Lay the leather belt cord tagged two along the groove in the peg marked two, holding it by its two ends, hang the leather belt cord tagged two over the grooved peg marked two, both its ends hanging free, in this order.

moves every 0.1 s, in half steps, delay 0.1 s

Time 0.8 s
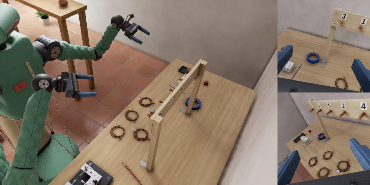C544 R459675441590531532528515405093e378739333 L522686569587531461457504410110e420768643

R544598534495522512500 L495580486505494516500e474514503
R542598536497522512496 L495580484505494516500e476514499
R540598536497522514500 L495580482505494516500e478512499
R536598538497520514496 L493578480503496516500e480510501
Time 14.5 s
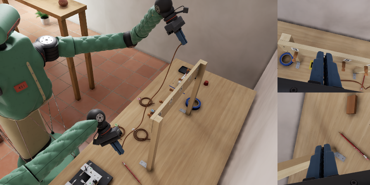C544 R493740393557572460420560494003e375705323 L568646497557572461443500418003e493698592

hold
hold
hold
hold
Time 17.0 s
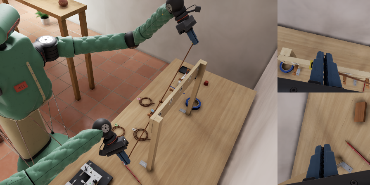C544 R501743381557572461420560494003e373706322 L581643493557572461443500418003e496693583

R498498500 L496496500
hold
hold
hold
R502510506 L500508506
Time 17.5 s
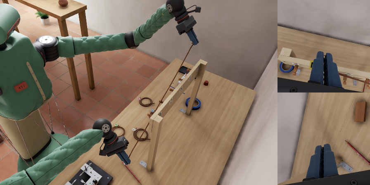C544 R501743382557572461420560494003e373706322 L581643493557572461443500418003e496694583

R507524516 L505522516
R511532523 L511532523
R513532523 L513532523
R513532521 L511534521
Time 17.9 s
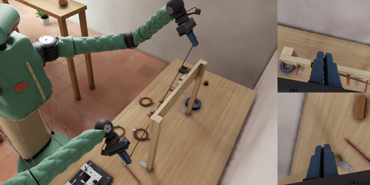C544 R503748385557572460420560494003e377710325 L584648496557572461443500418003e494697588

R511530521e525520519 L507532516
R511528521e525518519 L507532516
R509526518e527518521 L507530516
R505518514 L503518512
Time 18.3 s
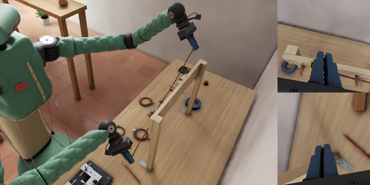C544 R507755390557572461420560494003e381713328 L586656500557572461443500417003e493702592

hold
hold
hold
L496494498
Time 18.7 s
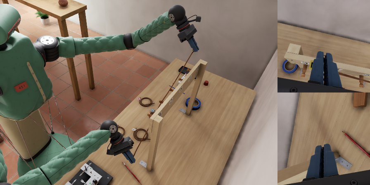C544 R507757391557572460420560494003e381714328 L587658501557572461443500418003e492702593

hold
R496496500 L496494500
hold
hold
L496494500
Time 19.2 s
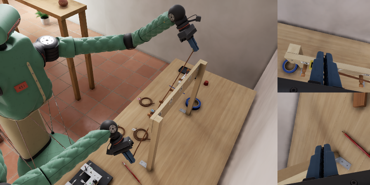C544 R507757391557572461420560494003e381714328 L587658501557572461443500418003e492702593

hold
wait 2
R511518519502498498500 L491522518496496502500
R524538539502494498500 L486552535490492506500
R530548555502492498500e540536538 L480572551486490509500
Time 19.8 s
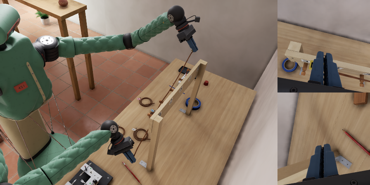C544 R510761395558572462421560493003e384717331 L586663505557572460446496416003e490706598

R529546559504492498500e538532538 L472582553485488511500
R520538553504492496500e531530533 L460580550485488511500e459554564
R510530546504492496500e525528527 L452580544485488511500e455550562
R510522545504490496500 L454586534485488513500e451546564
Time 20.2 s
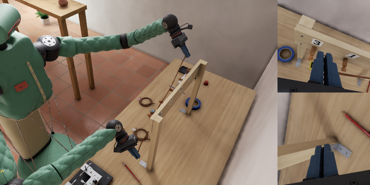C544 R515770406561572468422562490003e389722336 L579682516555572457455483413003e480716615

R512516543504490498500 L467590525485488513500e455534554
R512516539506492498500 L479598513485488513500
R514516537506492498500 L488604505485488511500
R515512529504492498500 L498602494487490511500
